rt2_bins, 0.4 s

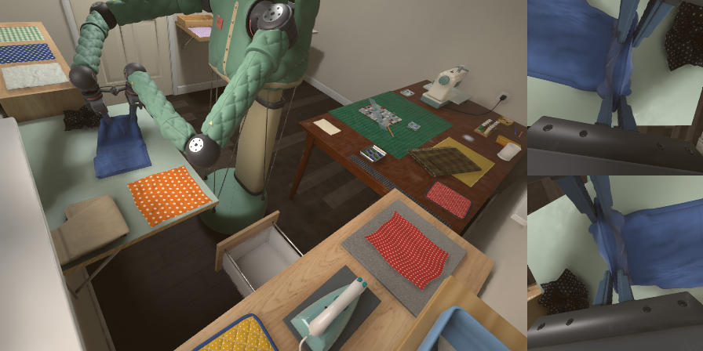R 667 -116 927, -22 -7 -97, 10 99 -10, 10. L 567 -105 926, 19 -12 -97, -12 -99 10, 10. Base. Camera 837 1038 1663, -53 -50 -69, -78 61 16

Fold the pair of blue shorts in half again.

0 131 161 140 109 130 129 238 132 162 140 109 131 126 241 128 128 128
